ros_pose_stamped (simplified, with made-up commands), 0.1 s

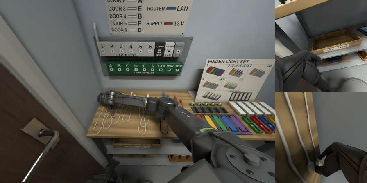R 672 -21 832, 63 -32 -71, 45 89 0, 11, tips 12 22 104, 13 56 105, 5 37 62, -8 34 56, -18 33 50. L 265 17 661, -23 -32 -92, -97 13 20, 81, tips 13 10 103, 18 -89 104, 3 -90 105, -11 -90 102, -24 -88 86. Base. Head -24 40. Camera 130 -35 1325, 70 -31 -64, -41 -91 0
right_pose: {position: {x: 0.6718, y: -0.0209, z: 0.8325}, orientation: {x: 0.213, y: 0.899, z: -0.088, w: 0.373}}
right_gripper: {position: 0.0114}
right_thumb: {thumb_x: 0.0123, thumb_y: 0.0223, thumb_z: 0.1042}
right_index: {index_x: 0.0127, index_y: 0.0560, index_z: 0.1054}
right_middle: {middle_x: 0.0052, middle_y: 0.0365, middle_z: 0.0624}
right_ring: {ring_x: -0.0083, ring_y: 0.0338, ring_z: 0.0556}
right_little: {little_x: -0.0182, little_y: 0.0327, little_z: 0.0503}
left_pose: {position: {x: 0.2646, y: 0.0166, z: 0.6613}, orientation: {x: 0.658, y: -0.726, z: 0.040, w: 0.198}}
left_gripper: {position: 0.0806}
left_thumb: {thumb_x: 0.0127, thumb_y: 0.0103, thumb_z: 0.1033}
left_index: {index_x: 0.0177, index_y: -0.0890, index_z: 0.1043}
left_middle: {middle_x: 0.0033, middle_y: -0.0895, middle_z: 0.1053}
left_ring: {ring_x: -0.0105, ring_y: -0.0901, ring_z: 0.1021}
left_little: {little_x: -0.0237, little_y: -0.0879, little_z: 0.0857}
base: {forward: 0.0000, left: 0.0000, turn_left: 0.000}
head: {pan: -0.420, tilt: 0.699}

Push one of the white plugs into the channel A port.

right_pose: {position: {x: 0.6719, y: -0.0209, z: 0.8323}, orientation: {x: 0.213, y: 0.899, z: -0.088, w: 0.373}}
right_gripper: {position: 0.0069}
right_thumb: {thumb_x: 0.0123, thumb_y: 0.0263, thumb_z: 0.1042}
right_index: {index_x: 0.0127, index_y: 0.0520, index_z: 0.1054}
right_middle: {middle_x: 0.0051, middle_y: 0.0364, middle_z: 0.0624}
right_ring: {ring_x: -0.0084, ring_y: 0.0338, ring_z: 0.0557}
right_little: {little_x: -0.0181, little_y: 0.0327, little_z: 0.0504}
left_pose: {position: {x: 0.2647, y: 0.0167, z: 0.6613}, orientation: {x: 0.658, y: -0.726, z: 0.040, w: 0.198}}
base: {forward: 0.0001, left: 0.0002, turn_left: 0.001}
head: {pan: -0.419, tilt: 0.699}
